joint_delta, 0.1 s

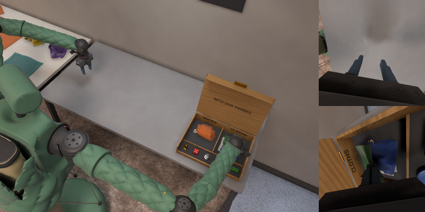R joints 93 100 -104 89 -84 46 -101, 608 -918 878, 54 -2 -84, -84 5 -54, 3. L joints 113 43 -118 116 -80 72 -33, 690 155 962, 0 0 -100, 98 -18 0, 50. Torso joints 622. Base. Camera -353 -814 2258, 58 23 -78, 42 -91 4

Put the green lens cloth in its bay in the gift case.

R494515484513509447488498 B500500500
